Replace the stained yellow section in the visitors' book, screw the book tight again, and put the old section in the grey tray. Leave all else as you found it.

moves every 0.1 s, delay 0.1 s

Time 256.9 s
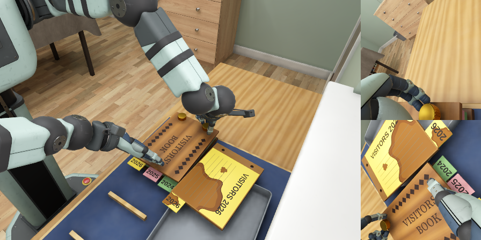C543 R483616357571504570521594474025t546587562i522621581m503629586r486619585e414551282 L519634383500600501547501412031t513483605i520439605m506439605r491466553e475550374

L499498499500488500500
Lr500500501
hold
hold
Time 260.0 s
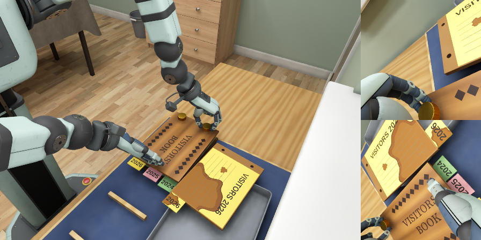C543 R483616357571504570521594473026t546587562i522621581m504629584r486619585e414551282 L518634384500600500403500526020t512475604i520442606m505443605r491464548e476519395

hold
hold
Rm496506492 Lt500493498i499507499m500506498
Rm496506491 L499499501500496500500t500497499i500503499m500502499
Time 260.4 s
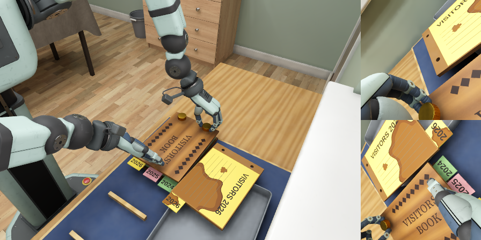C543 R483616357571504570521594473025t546587562i522621581m504629586r486619585e414551282 L518634384501600499407501536020t511476604i520443605m505443605r491464547e477519397

Rm496505492 L498500501501480501500t501500500i500499500m500499500
Rm496504494 L498500501501464501500t500501500
Rm496506492 L498499500501454500500i499500500
Rm496503495 L499499501501448500500t500502500i499500500m500500499e489512463
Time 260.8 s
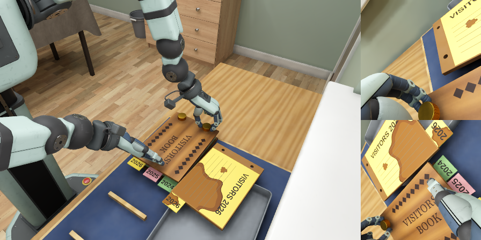C543 R483617357571504570521594473025t546587562i522621581m504628587r486619585e414551282 L518634384500600499400500502023t511476604i521440606m505440606r491464547e474519387

Rm496507490 L500499501502445500500t500503500i500498499m500499499
L500500501502443500500t500504500i500497499m500497499
Rm496507489 L500499500501442499500i500497499m500497500
Rm496505493r500499500 L500499499501442499500t501503500i500499500m500499500r500501502
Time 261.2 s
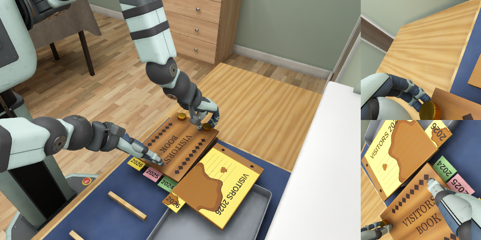C543 R483616357571503570521594474025t546587562i522621581m504629586r485619585e414551282 L518634383500600500429500429029t511480604i521438605m505438605r491464547e472526377

Rm496504493r500502497 L501499499501443500500i500501500r500501504
Rm496506490 L500500499501443500500t501502500r500502505
Rm497504493 L500500500501443500500i499501500r500501505
Rm497507488 L500500500500443501500r500501504
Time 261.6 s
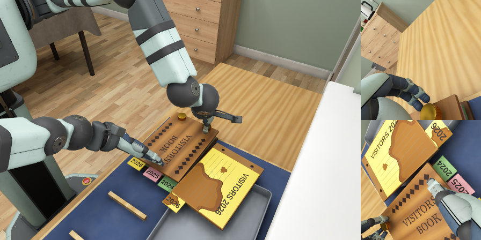C543 R483617357571504570521594474025t546587562i522621581m503628587r486619586e414551282 L518634383501600501507501400031t512482604i521438605m505438605r491466552e474542375

Rm497507488 L500499499500454501500
Rm497507487 L499499498500477500500
Rm497504492
Rm496506488
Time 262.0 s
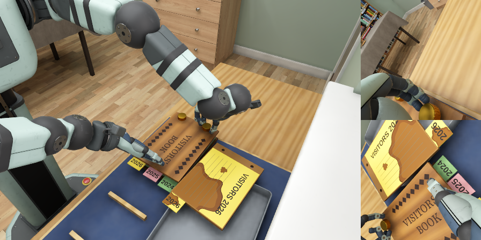C543 R483617357571504570521594473025t546587562i522621581m504629585r486619585e414551282 L519634382500600501556501417032t512482604i520438605m505438605r492467555e475554374

Rm496508485 L499499500
Rm497507490
Rm497507492 Lt501498500i500502500m500503500
Rm497506494 Lt501496500i500504500m500505500
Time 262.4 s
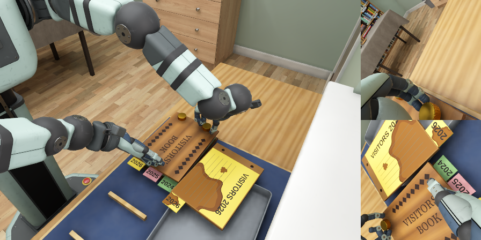C543 R483617357571503570521594474025t546587562i522621581m504629582r486619585e414551282 L519634382500600501556501417031t512482604i520438605m505438605r492467555e475554374

hold
Rm497506494 Lt500497500i500504500m501505500
Lt500497500i500499500m501500500
Li500498500m500499500
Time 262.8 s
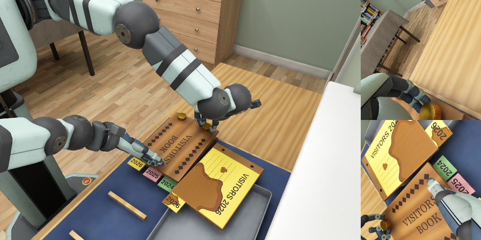C543 R483617357571504570521594474025t546587562i522621581m504629584r486619585e414551282 L519633382500600501555501417024t513478604i520441605m505442605r492467555e475554374

Rm496506493 L498499500499511500500t500501500i500501500m500502499
Rm496506493 L498500501499533500500t500496499i500504500m500505499e500467502
Rm496507491 L497499502500550500500t501491498i499507499m500507498r500500498
Rm497506492 L497499501500556499500t501489497m500506498
